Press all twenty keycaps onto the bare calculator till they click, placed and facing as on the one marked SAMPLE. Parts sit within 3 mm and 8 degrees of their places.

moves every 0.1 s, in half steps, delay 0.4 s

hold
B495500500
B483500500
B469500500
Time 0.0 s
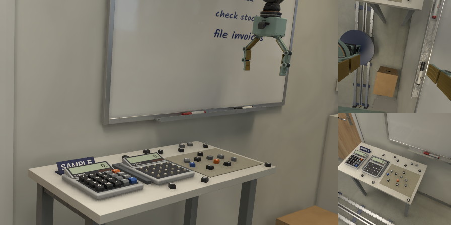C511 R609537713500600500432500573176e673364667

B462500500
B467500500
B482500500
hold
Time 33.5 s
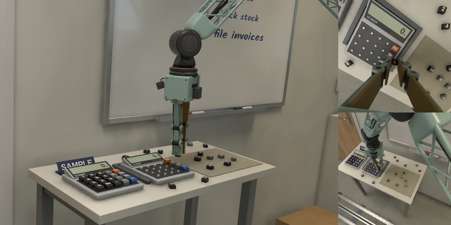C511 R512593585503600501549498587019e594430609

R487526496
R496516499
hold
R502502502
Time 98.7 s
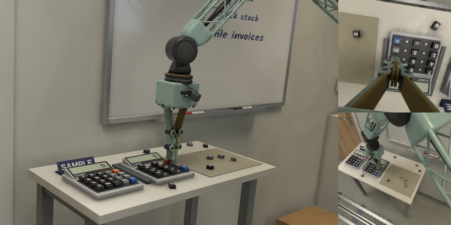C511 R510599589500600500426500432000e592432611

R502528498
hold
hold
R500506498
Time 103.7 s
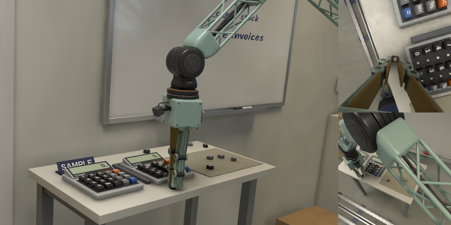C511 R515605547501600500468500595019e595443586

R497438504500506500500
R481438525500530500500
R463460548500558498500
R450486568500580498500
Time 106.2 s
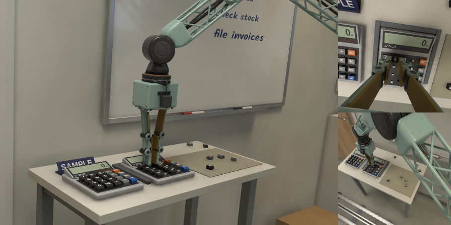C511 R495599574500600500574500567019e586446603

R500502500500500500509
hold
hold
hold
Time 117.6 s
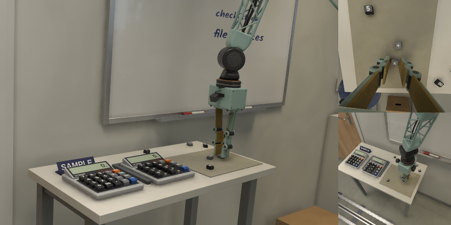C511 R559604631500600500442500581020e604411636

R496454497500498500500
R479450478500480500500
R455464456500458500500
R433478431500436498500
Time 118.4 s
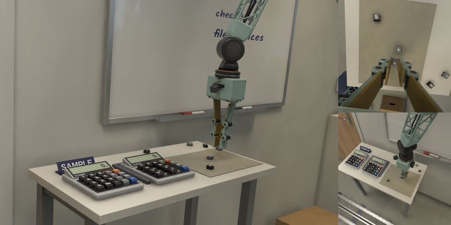C511 R553595625500600500427500568019e608407631

R416500412495420503500
R416504412497420504500
R415506416495420503500
R420510421495424503500
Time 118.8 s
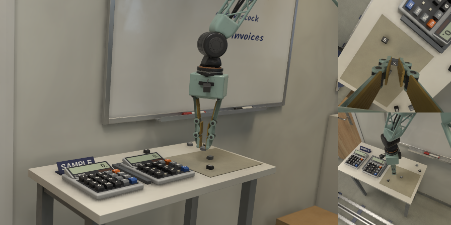C511 R536592608501600501401501516019e603414620

R431514431495434503500
R450516449497452506500
R465518466497468506500
R483520483497484506500
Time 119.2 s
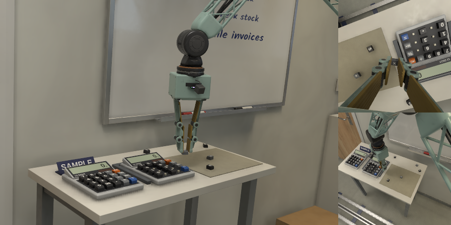C511 R518593590502600501409502459019e596426611

R495520495
hold
hold
hold
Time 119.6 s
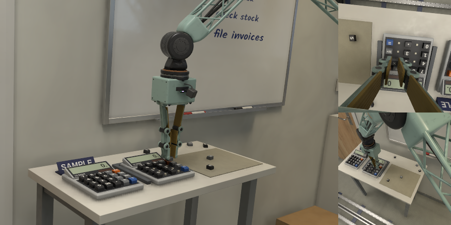C511 R509596580501600501426501432019e592434606

R500502500
hold
hold
R500502500
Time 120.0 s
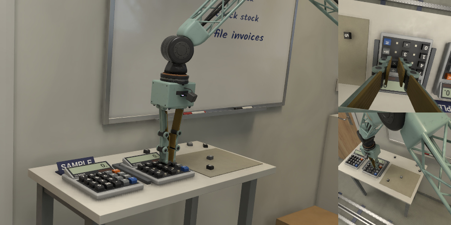C511 R509598580499600500427500432019e592434606

R500504500
R500508500
R500510500
hold
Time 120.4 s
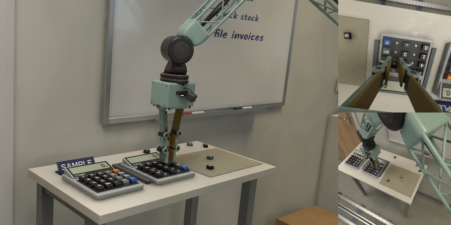C511 R508598580499600500427500432019e592434606

hold
R500502500500500500510
R500502500500500500509
hold
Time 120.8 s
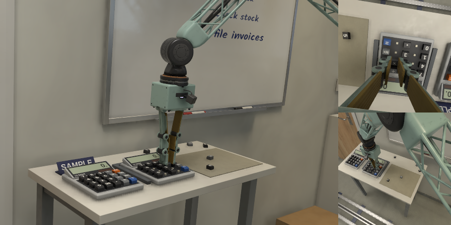C511 R508600580500600500427500432019e592435606

hold
hold
hold
R500500500
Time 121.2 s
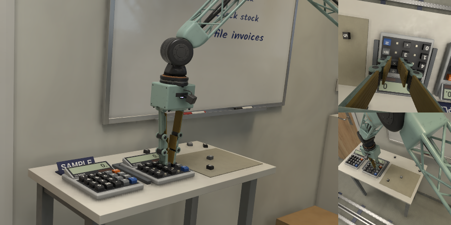C511 R508600580500600500427500432027e592435606

R500482500
R501466504500506500500
R508462526500530500500
R513476551500556500500
R518488572498578500500
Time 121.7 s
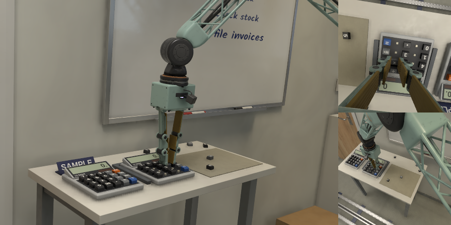C511 R508599580500600500427500432028e592434606

R521492581498588498500
R520498585500592498500
R520500585502594498500
R524502585502596498500
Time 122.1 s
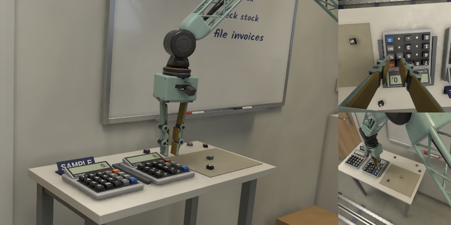C511 R511593589499600500408499462028e595428612

R521502587500596498500
R522502585500596498500
R521504587502596498500
R524506585502596498500
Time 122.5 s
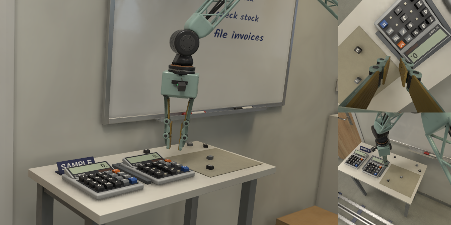C511 R515593607499600500404499529028e596423623

R522506585502596498500
R521508587500596498500
R521508587500596498500
R523508587502596498500
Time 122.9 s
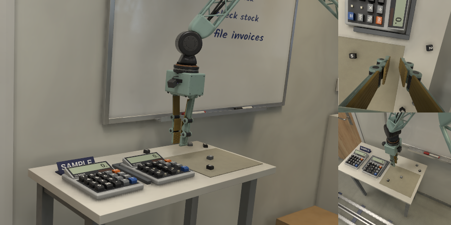C511 R520594625499600499445500584028e597419634

R522510585502596498500
R522512585502596498500
R521512587502596498500
R522516583502592498500
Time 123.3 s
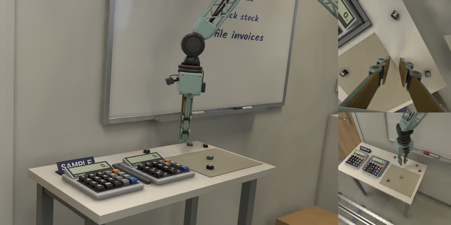C511 R525595643499600499512501599028e597417645

R521518581502588498500
R517518564502570498500
R513518543502548498500
R507512519502526500500
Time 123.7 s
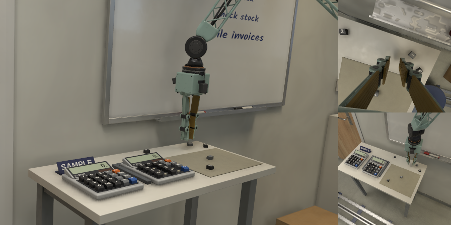C511 R529598660500600499573501569028e598417657

R501506506
R500498500
hold
hold
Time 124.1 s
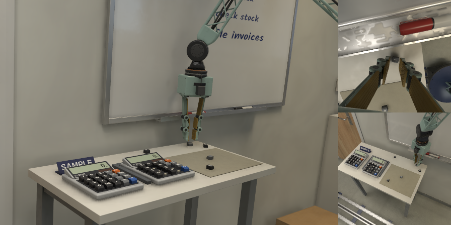C511 R532602670500600499593500536028e597419663

hold
R500516500
R500526498
R500524500
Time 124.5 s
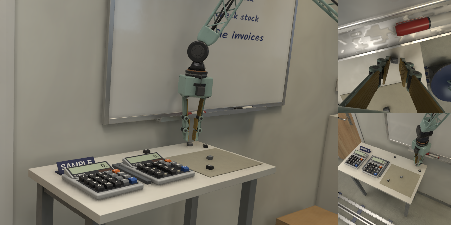C511 R532601670500600500593500536028e597419663

hold
hold
hold
R500500498500500500472
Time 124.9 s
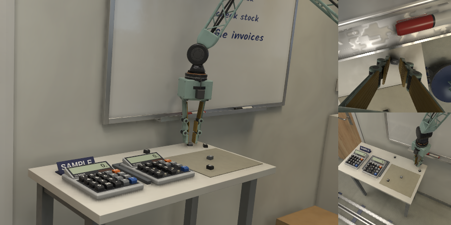C511 R532605670500600500593500536028e595421663

hold
hold
hold
hold
hold
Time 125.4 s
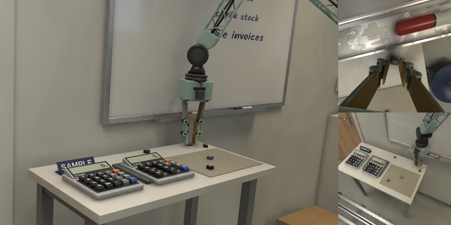C511 R532605670500600500593500536027e595421663

R500496500
R500472500
R499448496
R493446470500496500500
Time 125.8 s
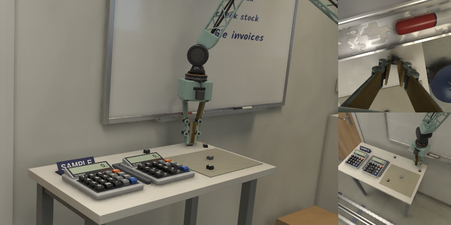C511 R532605670500600500593500536019e595421663

R486466439500492498500
R482482407500490498500
R479484389500488498500
R478488381500486500500
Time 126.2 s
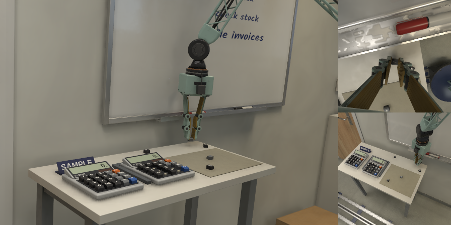C511 R532597668499600499593501537019e599416661

R476492380498486500500
R478494382498486502500
R476496382496486501500
R478498381496486501500
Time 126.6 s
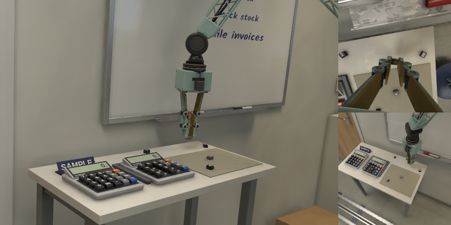C511 R527593647500600501590499544019e599415647

R476500382496488501500
R478502382498488502500
R476502382498486502500
R476504382498486502500
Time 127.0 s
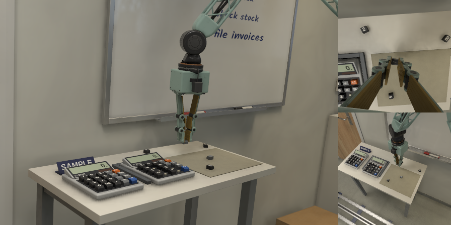C511 R522592622501600501585499553019e598418631

R477506384496486501500
R478508391496488501500
R480508403496488501500
R486514429498492502500
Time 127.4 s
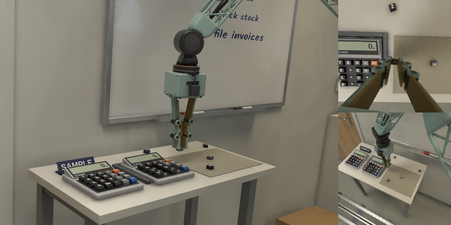C511 R518593598501600502579499561019e597423616

R489518456498494502500
R495522481
R499520496
R500512500
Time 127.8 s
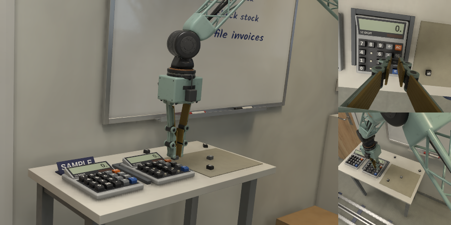C511 R514594578501600501574498567019e596430604

hold
hold
hold
hold
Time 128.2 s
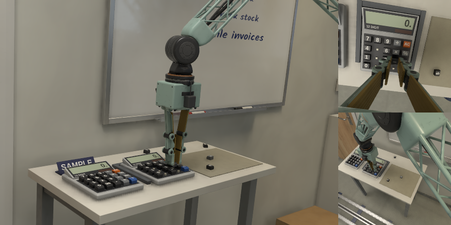C511 R513598575500600500573500568019e594433603

R502504500
R502508500
R500510500
R500508500
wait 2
R500502500500500500510
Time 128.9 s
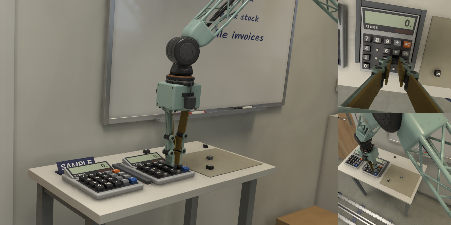C511 R513599575500600500573500568019e594433603

R500502500500500500509
hold
hold
hold
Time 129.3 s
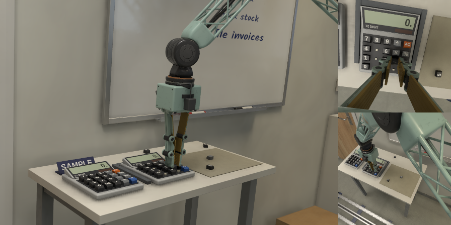C511 R513600575500600500573500568019e594434603

hold
R500498500
R500482500
R503466505
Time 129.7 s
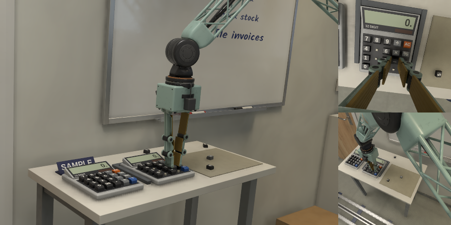C511 R513600575500600500573500568027e594434603

R520462526
R537472553498496500500
R555488581498494500500
R564496596500494500500
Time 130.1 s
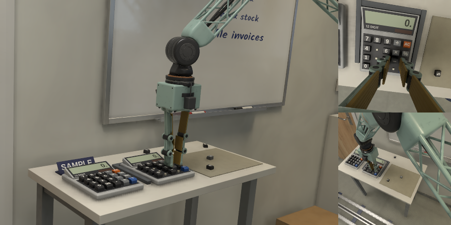C511 R513596575500600500573500568028e595431603

R570506601500494498500
R572508602503492496500
R570514601503492496500
R570518601503492496500
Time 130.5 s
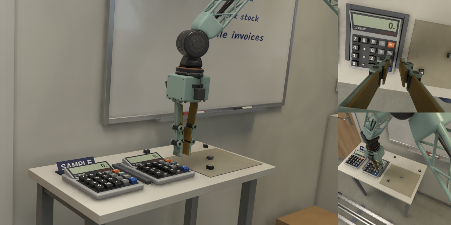C511 R524593590499600499571501570028e600420612

R564522596503494496500
R557526583503494496500
R542526560
R528524539503498496500
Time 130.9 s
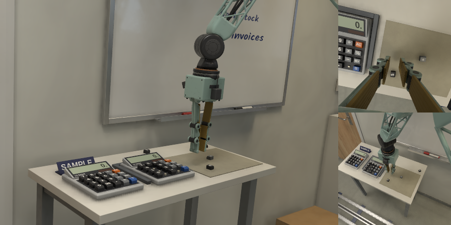C511 R538596611499600499567502574028e604413624

R513516517
R503506507502498498500
hold
R500500500
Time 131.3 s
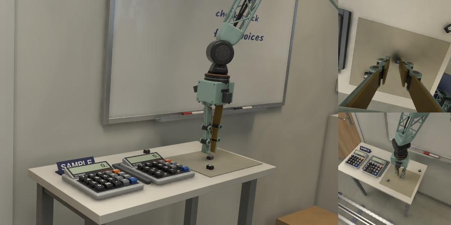C511 R548601624499600499565501576028e603412632

hold
R500512498
R498520500
R498518500
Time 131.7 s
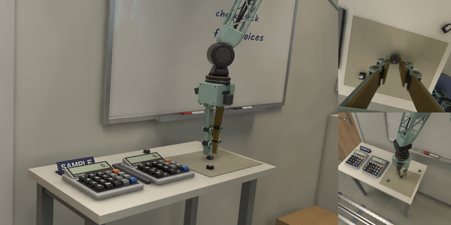C511 R548601625500600500564500577028e603412633

hold
hold
hold
R502502500500500500472
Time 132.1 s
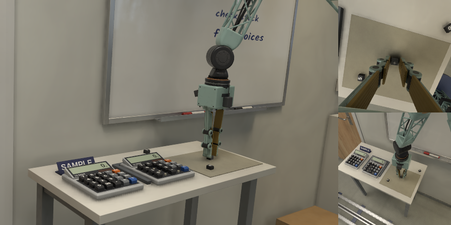C511 R548604625500600500564500577028e601414632

hold
R500500500
hold
hold
hold
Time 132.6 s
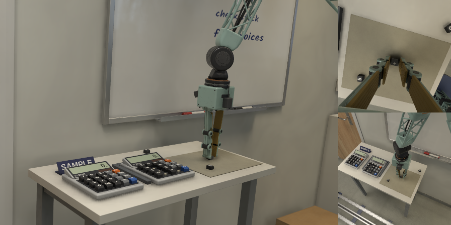C511 R548604625500600500564500577025e601414632

R500496500
R500476500
R498454498500496500500
R491452482500472500500
R480466464500446500500
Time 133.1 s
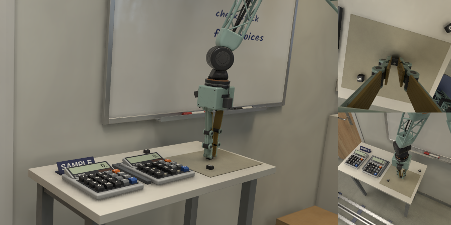C511 R548604625500600500564500577019e601414632

R472482449502424498500
R469488442500412498500
R467492442500408500500
R466492441498406502500
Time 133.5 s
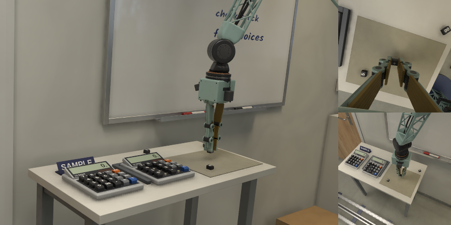C511 R547596623499600500554501584019e606409631

R466492439498408502500
R466494439498408502500
R467498442498408502500
R467498442498406502500
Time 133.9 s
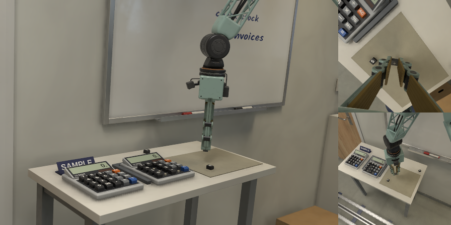C511 R541594611501600501493499600019e605412623

R467500442498408502500
R467500442498410502500
R469502442498410502500
R469502444498410502500
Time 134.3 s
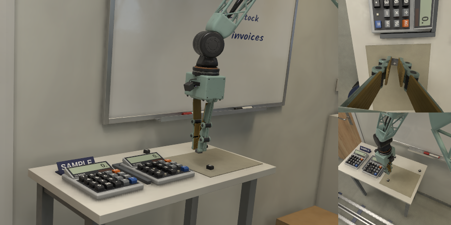C511 R534592599501600501432500574019e603415616

R469504444498410502500
R467504444498412502500
R469510444498414502500
R471510446498418502500
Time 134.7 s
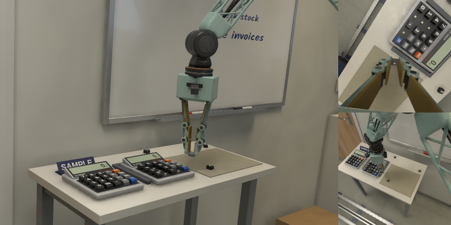C511 R527593587501600501401501516019e601420609

R479514460498436502500
R486516475498458502500
R494516489498478502500
R497518495
